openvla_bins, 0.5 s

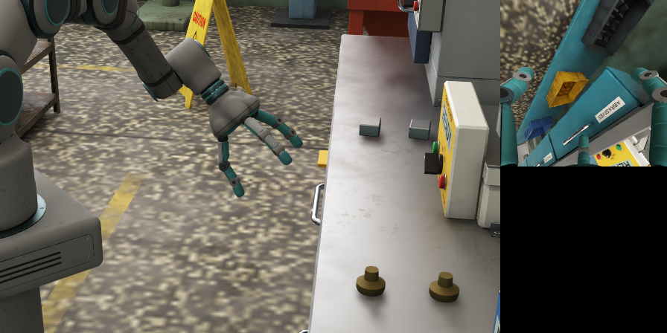R 49 -8 1784, 63 77 6, 75 -60 -29, 177, tips 0 -100 179, 84 49 180, -85 49 179. Camera 1444, 1 -91 -41

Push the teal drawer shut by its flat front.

118 120 131 128 128 128 255 128 127 127 131 130 127 126 130 127
